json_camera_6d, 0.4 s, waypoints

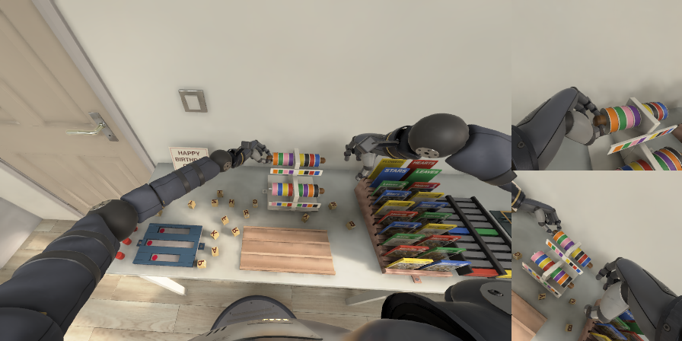R 273 -12 529, 0 64 77, -12 -76 63, 37, tips 15 11 124, 15 82 125, 6 44 74, -10 40 66, -21 39 59. L 51 -52 749, 77 37 52, -4 84 -53, 8, tips 14 -30 124, 15 -62 125, 6 -45 63, -10 -43 56, -22 -42 51. Base. Camera 1507, 0 -64 -77
{"right": {"position": [0.273, -0.012, 0.529], "rotation": [-0.992, 0.095, -0.080, -0.124, -0.765, 0.632], "gripper": 0.037, "thumb": [0.015, 0.011, 0.124], "index": [0.015, 0.082, 0.125], "middle": [0.006, 0.044, 0.074], "ring": [-0.010, 0.040, 0.066], "little": [-0.021, 0.039, 0.059]}, "left": {"position": [0.051, -0.052, 0.749], "rotation": [0.638, -0.388, -0.665, -0.043, 0.844, -0.534], "gripper": 0.008, "thumb": [0.014, -0.030, 0.124], "index": [0.015, -0.062, 0.125], "middle": [0.006, -0.045, 0.063], "ring": [-0.010, -0.043, 0.056], "little": [-0.022, -0.042, 0.051]}, "base": [0.000, 0.000, 0.000]}

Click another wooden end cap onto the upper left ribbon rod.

{"right": {"position": [0.276, -0.011, 0.531], "rotation": [-0.992, 0.094, -0.081, -0.124, -0.764, 0.633], "gripper": 0.036, "thumb": [0.014, 0.011, 0.124], "index": [0.015, 0.082, 0.125], "middle": [0.006, 0.044, 0.074], "ring": [-0.010, 0.040, 0.066], "little": [-0.021, 0.039, 0.059]}, "left": {"position": [0.074, -0.051, 0.749], "rotation": [0.637, -0.387, -0.667, -0.046, 0.844, -0.534], "gripper": 0.000, "thumb": [0.018, -0.057, 0.113], "index": [0.020, -0.036, 0.114], "middle": [0.006, -0.045, 0.063], "ring": [-0.010, -0.043, 0.055], "little": [-0.021, -0.041, 0.052]}, "base": [0.000, 0.000, 0.001]}
